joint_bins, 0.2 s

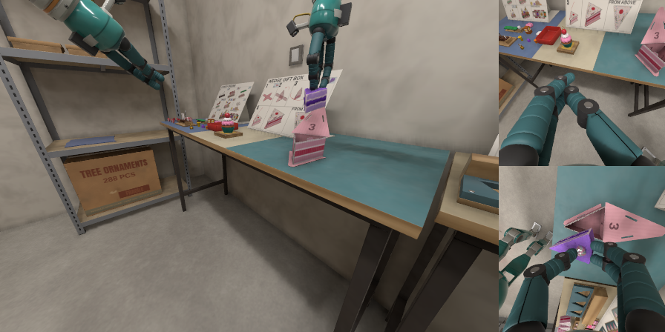R joints 124 68 -89 78 -71 93 -97, 578 -259 193, -1 1 -100, 68 -73 -2, 18, tips 0 -15 145, 12 21 146, -12 20 147. L joints 111 73 -82 105 -104 33 -70, 647 96 202, 63 -53 -57, -71 -69 -14, 0, tips 0 -26 140, 12 -19 155, -12 -18 155. Torso joints 411. Base. Head -12 22. Camera 190 -19 158, 91 -19 -37, -21 -98 0

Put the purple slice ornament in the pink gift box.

119 123 127 121 124 120 125 7 128 128 128 128 128 128 128 128 128 128 128 128 128 128 128 128 0 128 128 128 128 128 128 128 128 128 128 128 128 128 128 128
